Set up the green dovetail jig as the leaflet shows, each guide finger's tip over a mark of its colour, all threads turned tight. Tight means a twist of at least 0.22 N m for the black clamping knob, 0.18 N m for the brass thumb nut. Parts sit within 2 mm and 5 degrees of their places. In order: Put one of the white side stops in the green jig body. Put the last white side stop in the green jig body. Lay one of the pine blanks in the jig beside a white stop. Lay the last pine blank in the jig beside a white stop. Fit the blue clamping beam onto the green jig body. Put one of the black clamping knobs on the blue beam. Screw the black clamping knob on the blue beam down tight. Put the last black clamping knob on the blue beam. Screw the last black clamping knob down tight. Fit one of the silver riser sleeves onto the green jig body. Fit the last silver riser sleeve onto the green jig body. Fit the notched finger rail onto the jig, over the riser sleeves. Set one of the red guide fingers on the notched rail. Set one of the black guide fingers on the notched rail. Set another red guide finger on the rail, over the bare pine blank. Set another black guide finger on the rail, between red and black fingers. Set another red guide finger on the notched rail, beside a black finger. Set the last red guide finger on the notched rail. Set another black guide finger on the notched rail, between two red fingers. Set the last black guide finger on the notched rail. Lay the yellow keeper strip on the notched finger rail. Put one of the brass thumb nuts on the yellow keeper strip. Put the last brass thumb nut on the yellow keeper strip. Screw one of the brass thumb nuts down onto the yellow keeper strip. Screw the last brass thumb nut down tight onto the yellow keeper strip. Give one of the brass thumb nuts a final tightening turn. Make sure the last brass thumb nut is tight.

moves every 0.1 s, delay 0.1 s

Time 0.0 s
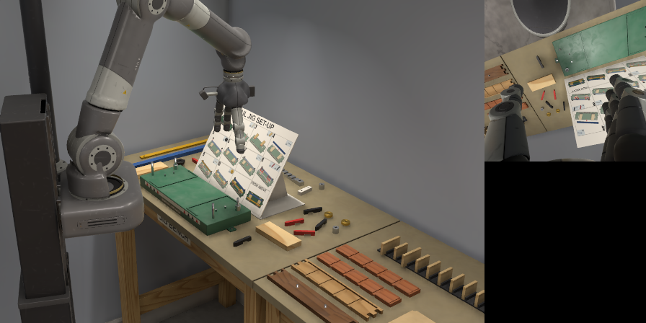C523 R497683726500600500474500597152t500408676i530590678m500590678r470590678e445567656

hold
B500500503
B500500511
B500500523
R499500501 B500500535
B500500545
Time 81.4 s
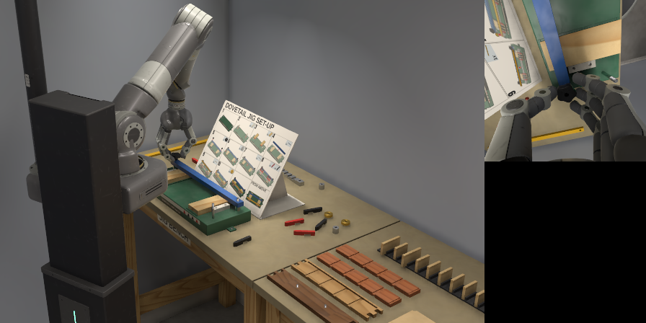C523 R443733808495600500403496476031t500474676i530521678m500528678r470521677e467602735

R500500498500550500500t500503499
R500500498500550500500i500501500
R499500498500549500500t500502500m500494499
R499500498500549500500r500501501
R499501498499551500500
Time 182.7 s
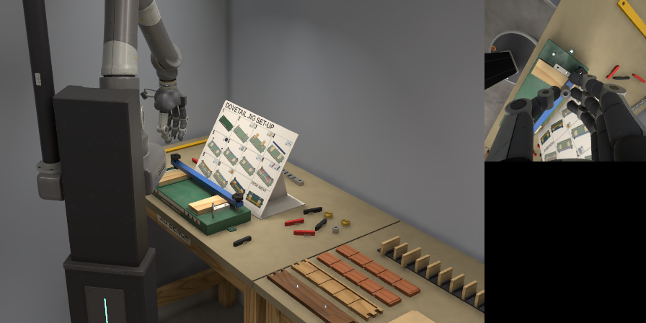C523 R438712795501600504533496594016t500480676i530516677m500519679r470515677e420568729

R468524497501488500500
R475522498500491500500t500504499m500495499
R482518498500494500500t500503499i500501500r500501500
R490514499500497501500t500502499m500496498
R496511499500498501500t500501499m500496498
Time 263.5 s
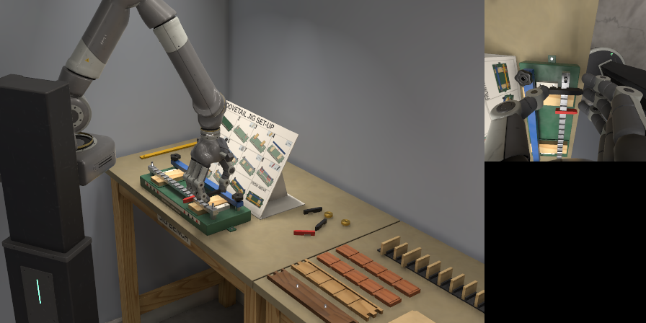C523 R478725719500600499421500439063t500458676i530538678m500544678r470538678e425573724

R481512517500502501500
R489513510
R496512505
R499511502
R499509500
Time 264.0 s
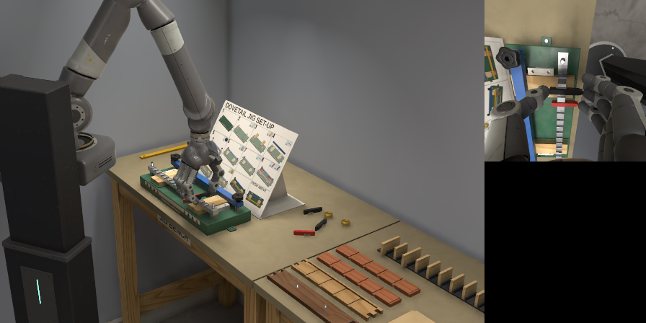C523 R471731726499600499420499440063t500458676i530538678m500544678r470538678e425574729

hold
hold
hold
R500500500
hold
R500501500
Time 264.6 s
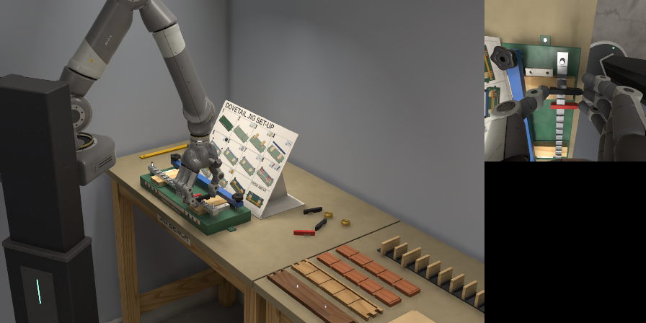C523 R471733726499600499420499440063t500458676i530538678m500544678r470538678e427576730

R500502500
R500503500
R500504500
R500506500
R500508500
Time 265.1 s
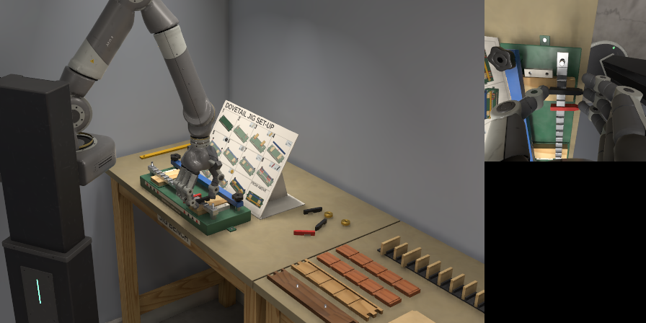C523 R471735726499600499420499440063t500458676i530538678m500544678r470538678e428576730

R500508500
R500506500
R500503500
R500501500
hold
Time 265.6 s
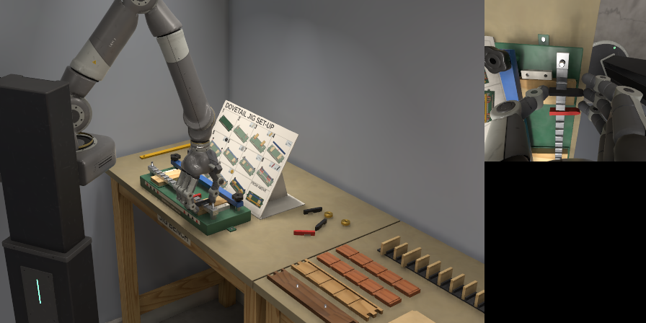C523 R471738726499600499420499440063t500458676i530538678m500544678r470538678e431578730

hold
hold
R500493500
R500486500
R500486499504500503500
